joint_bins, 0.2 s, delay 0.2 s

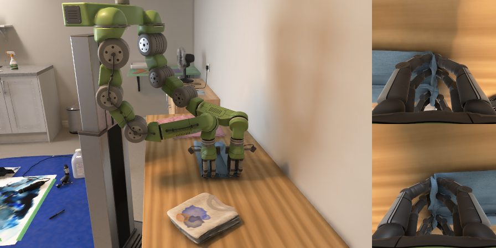R joints -23 -11 30 79 141 119 55, 423 -48 18, 2 3 -100, -31 95 2, 0, tips 18 -5 148, 18 11 147, -18 10 147, -18 -7 148. L joints -25 20 32 33 148 104 -80, 536 -13 17, -3 1 -100, 31 -95 -2, 0, tips 18 4 147, 18 -11 146, -18 -10 147, -18 6 148. Torso joints 785. Base. Camera 631 -1224 688, -24 91 -34, 97 26 -1

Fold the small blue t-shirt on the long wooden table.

126 122 135 136 122 136 125 0 128 128 128 128 128 128 128 128 128 128 128 128 129 120 139 133 123 140 122 1 128 128 128 128 128 128 128 128 128 128 128 128 128 128 128 128
